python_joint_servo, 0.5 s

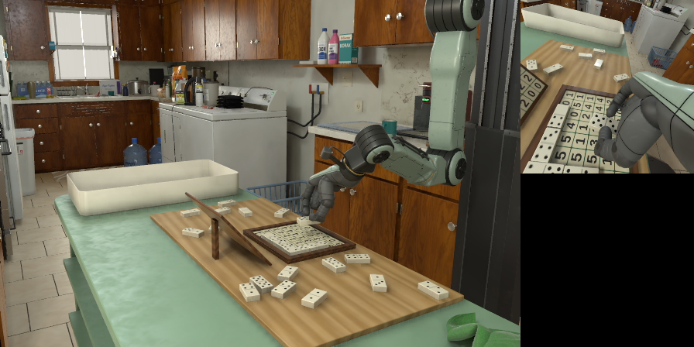R joints -30 -8 120 -44 -107 109, 462 39 70, 38 3 -93, 5 -100 -1, 11, tips 22 35 129, 24 75 131, 8 54 76, -14 52 68. Torso joints 722. Camera 816 1125 446, -20 -95 -22, -98 21 0
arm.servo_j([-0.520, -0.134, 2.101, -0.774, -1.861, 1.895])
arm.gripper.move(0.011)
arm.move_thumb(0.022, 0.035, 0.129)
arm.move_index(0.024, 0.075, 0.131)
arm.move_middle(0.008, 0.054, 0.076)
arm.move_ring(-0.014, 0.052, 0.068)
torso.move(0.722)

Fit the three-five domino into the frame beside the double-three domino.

arm.servo_j([-0.725, -0.253, 2.161, -0.757, -1.804, 1.921])
arm.gripper.move(0.000)
arm.move_thumb(0.022, 0.038, 0.127)
arm.move_index(0.025, 0.070, 0.128)
